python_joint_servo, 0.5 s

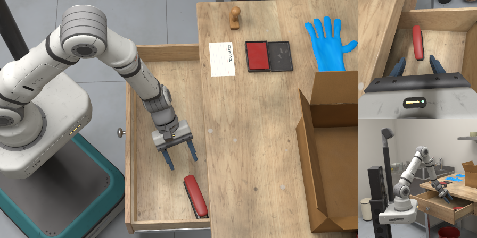R joints -47 37 125 -95 36 -12, 485 267 118, 63 -18 -76, -46 -87 -17, 64. Torso joints 470. Camera 838 -141 1566, -29 31 -90, 73 68 0
arm.servo_j([-0.821, 0.643, 2.189, -1.658, 0.620, -0.213])
arm.gripper.move(0.064)
torso.move(0.470)

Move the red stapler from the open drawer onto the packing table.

arm.servo_j([-0.821, 0.659, 2.182, -1.682, 0.622, -0.184])
